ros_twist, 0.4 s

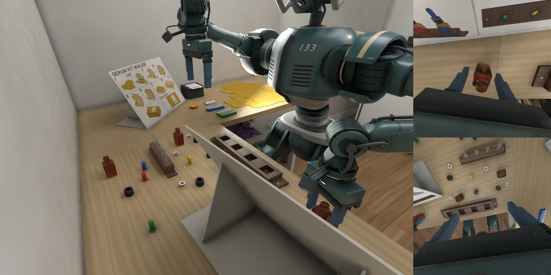R 401 -111 282, 0 0 -100, 0 -100 0, 110. L 320 328 40, 0 1 -100, -24 -97 -1, 58. Base. Camera 708 501 454, -41 -77 -49, -87 49 -4

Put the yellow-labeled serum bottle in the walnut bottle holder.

right_twist: {linear: {x: 0.000, y: 0.000, z: 0.000}, angular: {x: 0.00, y: 0.00, z: 0.00}}
right_gripper: {position: 0.110}
left_twist: {linear: {x: 0.000, y: 0.002, z: -0.001}, angular: {x: 0.00, y: 0.00, z: 0.00}}
left_gripper: {position: 0.024}
cmd_vel: {linear: {x: 0.000, y: 0.000}, angular: {z: 0.000}}
